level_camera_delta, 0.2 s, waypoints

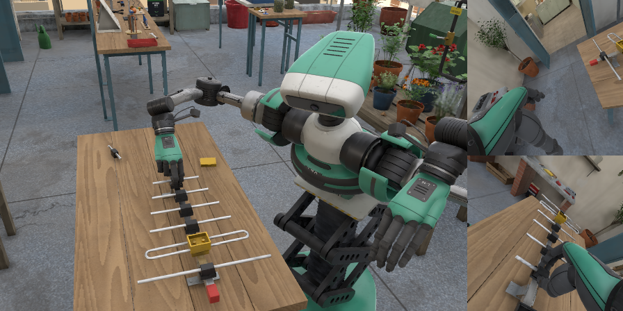R -155 673 1000, 1 100 -1, 31 -2 -95, 12, tips 15 33 124, 24 60 125, 7 60 124, -10 42 56, -22 42 51. L 306 495 545, 0 100 0, 75 0 66, 96, tips 15 12 123, 21 -106 124, 4 -106 125, -13 -107 122, -28 -104 102. Base. Camera 758, 1 51 86, 100 -3 0

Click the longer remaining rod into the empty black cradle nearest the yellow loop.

R500510501501500500488t509551464i494472485m498473483r500500499l501499501 L499499500 B500500500
